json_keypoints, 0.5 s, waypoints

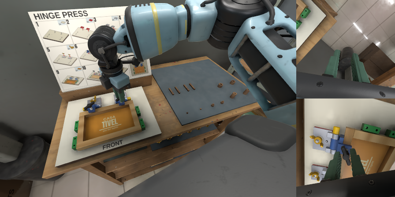R 521 -66 93, 0 0 -100, -95 -31 0, 20. L 401 308 244, 0 1 -100, -42 91 0, 25. Base. Head -26 48. Camera 198 -35 422, 60 -29 -74, -44 -90 0
{"right": {"points": [520.9, -66.4, 212.9, 539.7, -60.2, 92.9, 501.5, -72.5, 92.9]}, "left": {"points": [401.4, 307.1, 363.7, 391.8, 328.2, 243.8, 410.8, 287.2, 243.6]}, "base": [0.0, 0.0, 0.000], "head": [-0.455, 0.838]}

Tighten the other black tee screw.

{"right": {"points": [520.1, -65.9, 231.6, 533.5, -51.5, 111.6, 506.3, -80.5, 111.7]}, "left": {"points": [401.5, 307.5, 363.7, 392.0, 328.5, 243.8, 411.0, 287.6, 243.6]}, "base": [0.0, 0.1, 0.000], "head": [-0.452, 0.838]}
